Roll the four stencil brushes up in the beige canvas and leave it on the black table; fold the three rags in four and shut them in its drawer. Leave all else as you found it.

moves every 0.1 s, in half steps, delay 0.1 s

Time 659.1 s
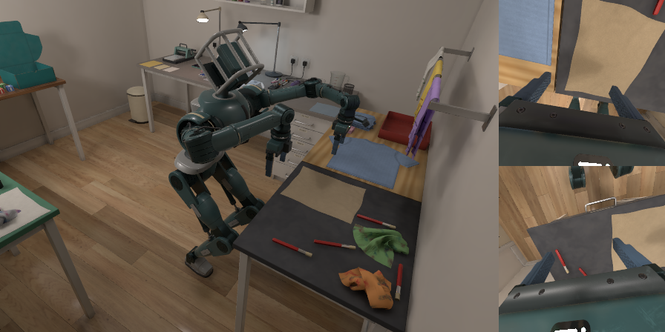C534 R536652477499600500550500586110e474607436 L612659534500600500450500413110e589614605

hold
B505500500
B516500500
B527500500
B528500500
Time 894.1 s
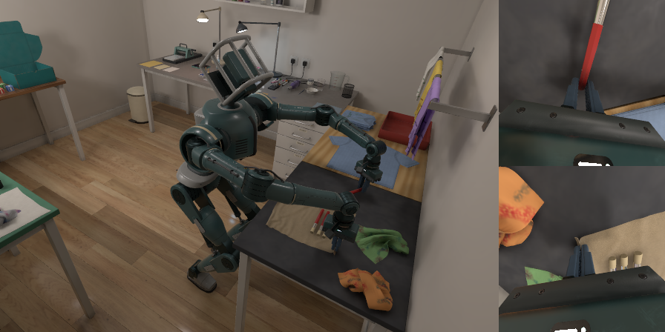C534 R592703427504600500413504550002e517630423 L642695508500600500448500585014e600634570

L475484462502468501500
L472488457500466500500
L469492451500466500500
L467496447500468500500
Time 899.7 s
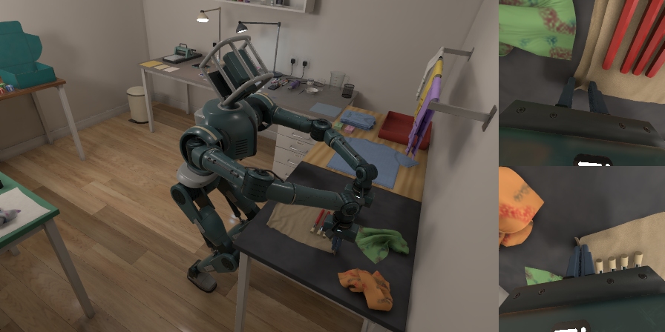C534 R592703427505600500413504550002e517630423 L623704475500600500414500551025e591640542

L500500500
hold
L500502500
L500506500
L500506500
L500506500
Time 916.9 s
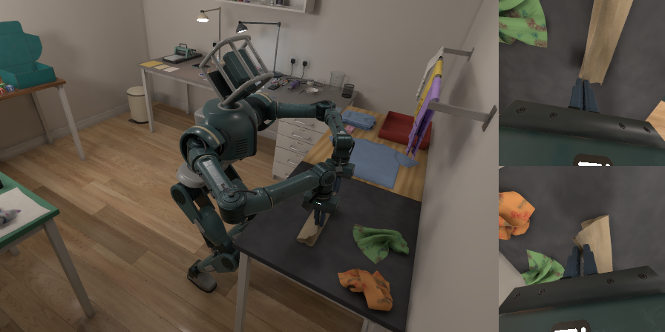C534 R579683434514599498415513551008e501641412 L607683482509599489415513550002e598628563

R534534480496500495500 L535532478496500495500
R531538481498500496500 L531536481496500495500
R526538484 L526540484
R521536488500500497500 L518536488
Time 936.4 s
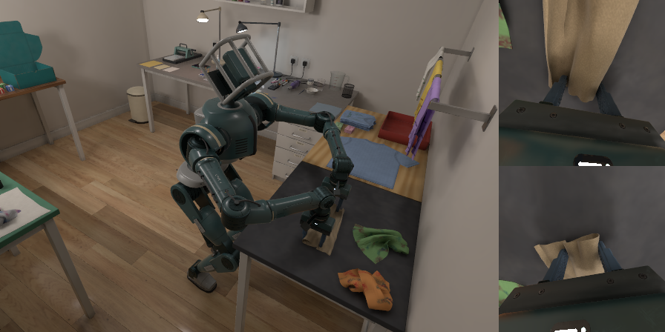C534 R574705437502600501413501550055e501649413 L603704485500600498413501550054e598639560

R500506500500500503496 L499508502500500503496
hold
R499508502
L499508502502500501500
hold
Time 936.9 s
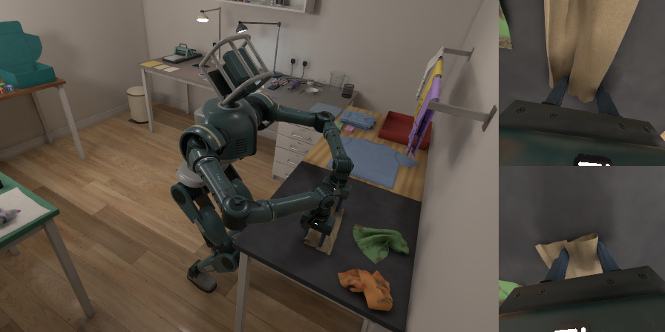C534 R574705437501600501413501550051e502649413 L603704485500600498413501550050e598639560

hold
hold
R497508500502500501500
L499506502
R499506502502500501497
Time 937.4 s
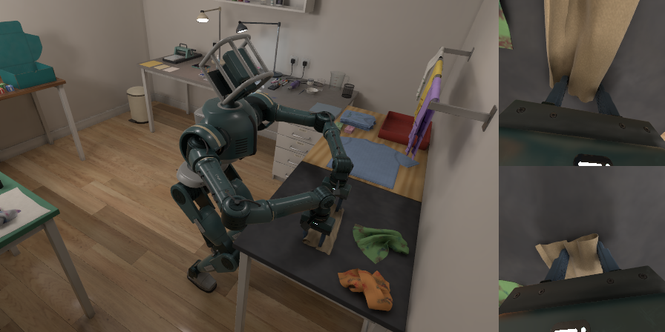C534 R574705437502600501414501550050e501649413 L603704485500600498414501550050e598639560

R500508500502500501496 L499508502
hold
R497508500500500503497 L499508502502500501496
hold
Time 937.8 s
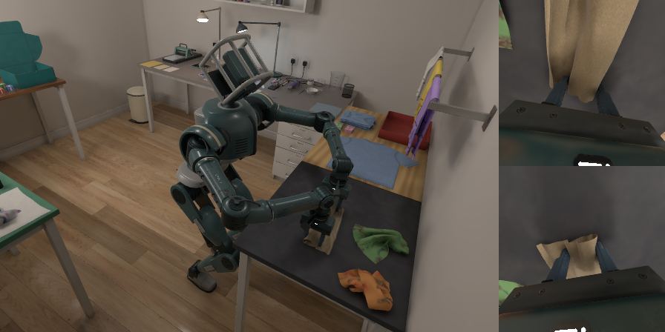C534 R574705437502600501414501550044e501649413 L603704485501600498414502550050e598639560

hold
L499506502502500504500
hold
L499508502
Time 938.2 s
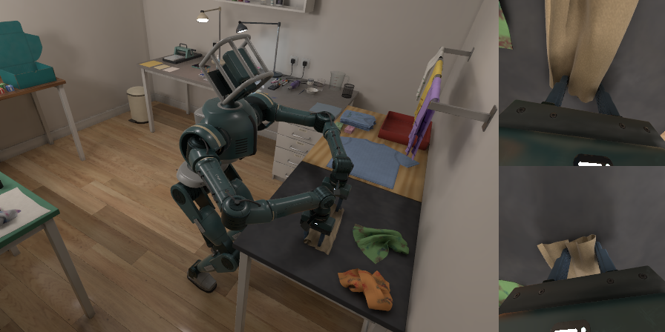C534 R574705437502600501414501550044e501649413 L603704485500600498414501550047e598639560

R499506502502500501503
hold
R497508500
R498508499502500501497
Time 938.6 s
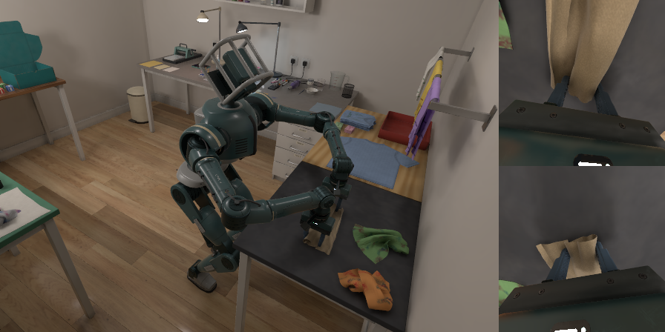C534 R574705437502600501414501550047e501649413 L603704485500600498414501550047e598639560

hold
L497506500
hold
L499508502
hold
R500508500500500503503
hold
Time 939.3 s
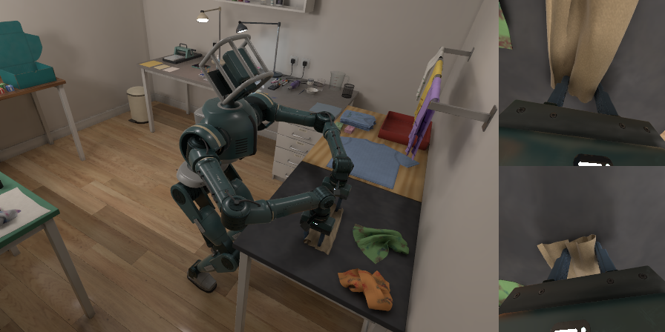C534 R574705437502600501414501550047e501649413 L603704485500600498414501550046e598639560

hold
R497508500502500501497
hold
hold
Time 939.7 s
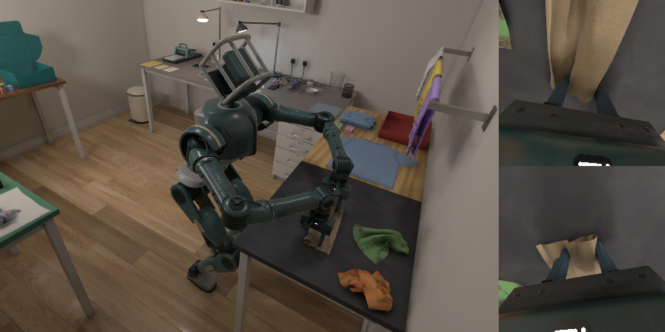C534 R574705437502600501414501550044e501649413 L603704485500600498414501550046e598639560

L499506502
hold
L499508502
R499506502500500503503
hold
R500508500
R500508500502500501497
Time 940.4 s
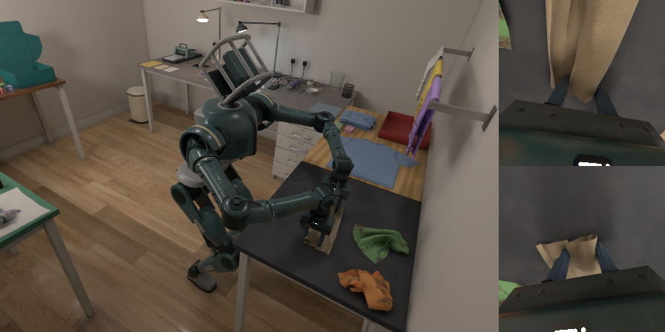C534 R574705437501600501414501550047e502649413 L603704485500600498414501550047e598639560

hold
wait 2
L499506502
R497506500
R497506500502500501503 L499508502
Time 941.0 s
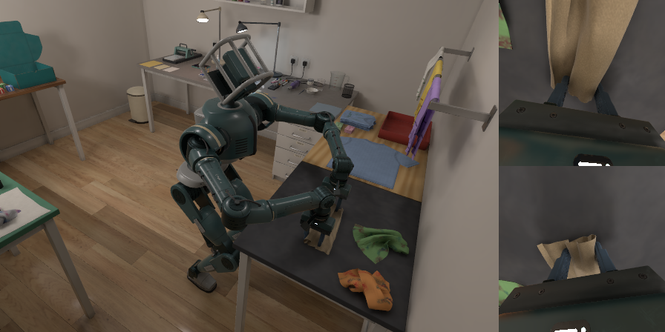C534 R574705437502600501414501550044e501649413 L603704485500600498414501550047e598639560

hold
R500508500502500501497
hold
hold
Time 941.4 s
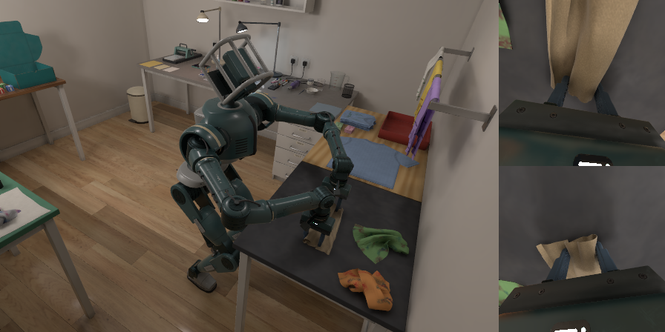C534 R574705437502600501414501551044e501649413 L603704485500600498414501550047e598639560

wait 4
R497506500500500503503
hold
R499508502 L499506502
R500508500502498501497
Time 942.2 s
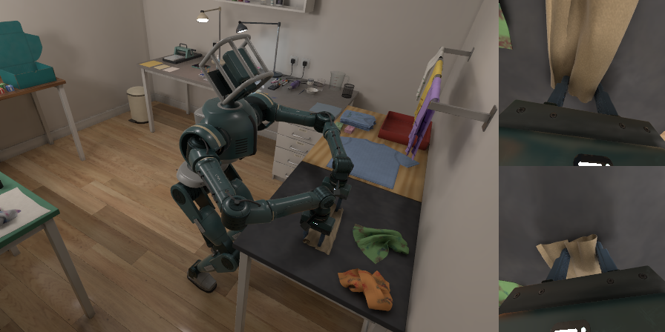C534 R573705437502600501414501551047e501649413 L603704485500600498414501550047e598639560

hold
R500508500502500501490 L499508502
hold
R497506500500500503509
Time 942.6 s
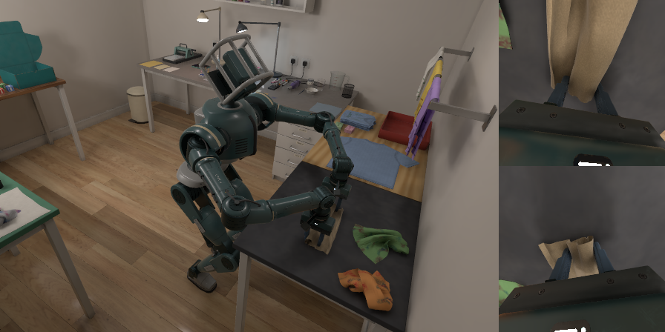C534 R574705436502600501413501550037e501649413 L603704485500600498414501550046e598639560

R497508500500500503505 L499508502502500501496
R499508502
R499508502502500501500 L499508502500500503497
hold
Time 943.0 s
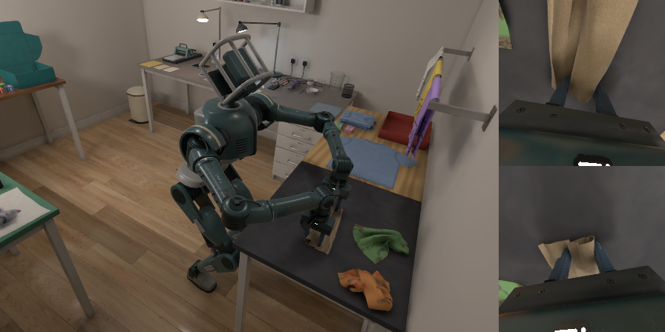C534 R574705436502600501414501550042e501649413 L603704485500600498414501550040e598639560

R499506502502500501496 L499508502502500501497
hold
R499508502
hold
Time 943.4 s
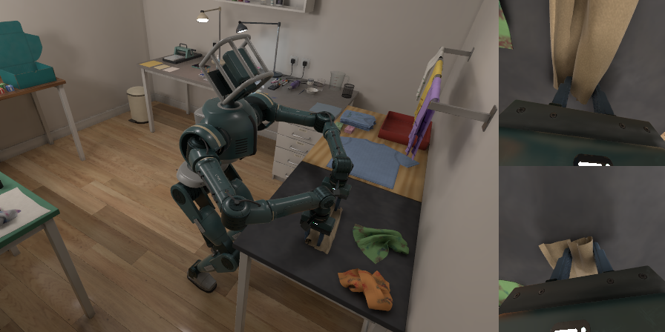C534 R574705437502600501414501550038e501649413 L603704485501600498414502550037e598639560

R499508502502500501496 L497506500502500504497
hold
R497508500500500503497 L499508502502500501497
hold
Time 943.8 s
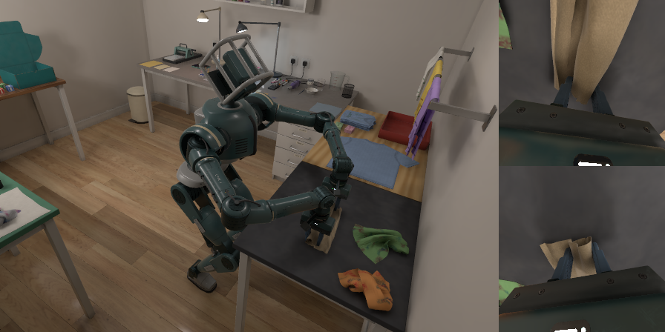C534 R574705437502600501414501550032e501649413 L603704485500600498414501550032e598639560

L499508502
hold
R499506502502500501497 L499508502500500503497
hold
R497508500
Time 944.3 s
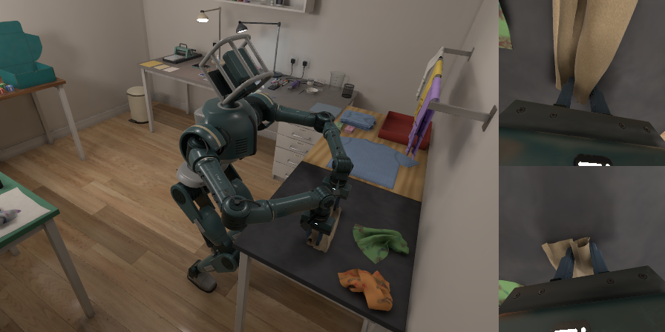C534 R574705437502600501414501550029e501649413 L603704485500600498414501550029e598639560

L499506502
R497508500502500501497 L499506502502500501497
R499508502502500501497 L499508502
R499508502500500503497 L499508502502500501497
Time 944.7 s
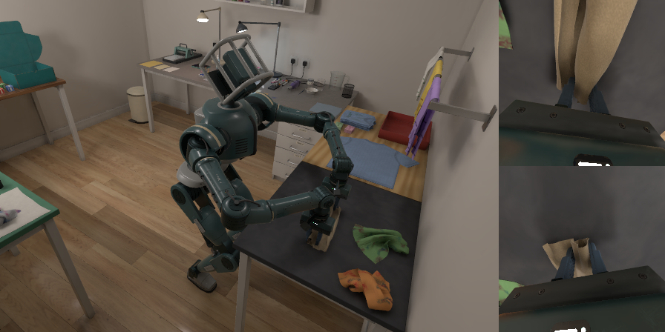C534 R574705437502600501414502550023e501649412 L603704485500600498414501550023e598639560

hold
R498508499502500501497 L499508502500500503497
hold
hold
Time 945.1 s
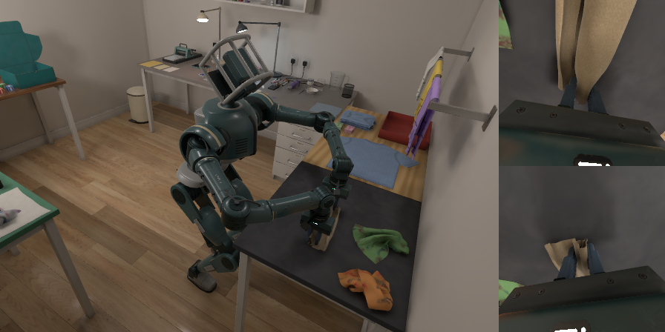C534 R574705437502600501414501550021e501649413 L603704485500600498414501550020e598639560

hold
R497508500500500503496 L499506502502500501496
hold
L497508500
R497506500
